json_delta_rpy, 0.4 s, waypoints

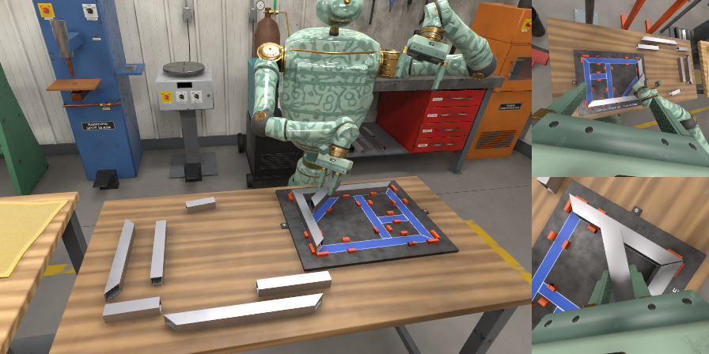R 493 -34 96, 36 -24 -90, -56 -83 0, 32. L 407 210 456, 51 -26 -82, -10 -97 24, 110. Base. Camera 1431 -235 739, -84 0 -54, -2 100 3

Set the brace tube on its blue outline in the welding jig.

{"right": {"position": {"x": -0.7, "y": 5.6, "z": -8.4}, "rotation": {"roll": -0.6, "pitch": -0.8, "yaw": 0.8}, "grip": 0.01}, "left": {"position": {"x": -0.3, "y": -0.4, "z": 0.2}}, "base": {"forward": 0.0, "left": -0.1, "turn_left": 0.0}}
